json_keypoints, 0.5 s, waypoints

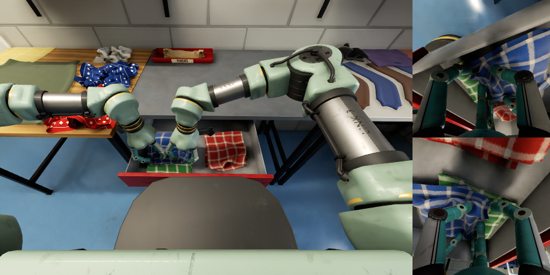R 404 86 709, -4 17 -98, -98 21 7, 42, tips 0 -29 147, 25 14 146, -26 14 146. L 405 195 709, -6 -15 -99, 99 12 -8, 42, tips 0 28 147, 25 -14 146, -26 -14 147. Base. Head 0 52. Camera 101 2 1202, 62 0 -79, 0 -100 0
{"right": {"points": [408.5, 65.6, 827.2, 434.1, 79.7, 706.8, 373.7, 92.4, 711.3], "thumb": [0.0, -28.6, 146.6], "index": [24.7, 14.0, 146.3], "middle": [-26.2, 14.4, 146.4]}, "left": {"points": [412.8, 212.5, 827.0, 435.8, 198.4, 706.1, 374.7, 191.1, 711.1], "thumb": [0.0, 28.2, 147.0], "index": [24.6, -14.5, 146.3], "middle": [-26.3, -14.0, 146.6]}, "base": [0.0, 0.0, 0.000], "head": [-0.001, 0.902]}

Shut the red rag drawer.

{"right": {"points": [407.0, 54.0, 868.7, 432.0, 66.6, 748.3, 373.4, 79.3, 752.4], "thumb": [0.0, -27.6, 146.6], "index": [23.7, 14.0, 146.3], "middle": [-24.2, 14.4, 146.4]}, "left": {"points": [414.4, 208.3, 868.2, 438.4, 196.2, 747.0, 375.5, 188.4, 752.0], "thumb": [0.0, 28.3, 147.0], "index": [24.7, -13.5, 146.3], "middle": [-29.0, -14.1, 146.7]}, "head": [0.000, 0.900]}
